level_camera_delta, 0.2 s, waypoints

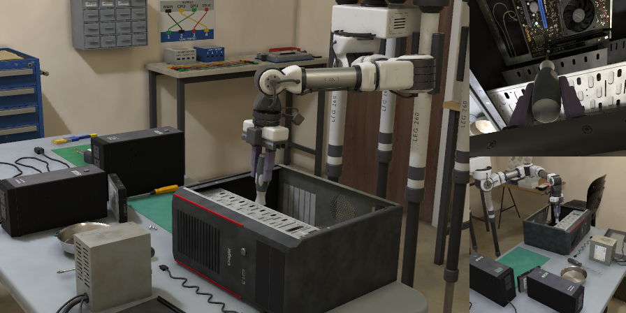R 70 499 1562, -7 100 -3, 63 2 -78, 31. Base. Camera 731, 0 28 96, 100 -1 0

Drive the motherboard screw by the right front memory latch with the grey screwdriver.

R501498500498513499491 B500500500
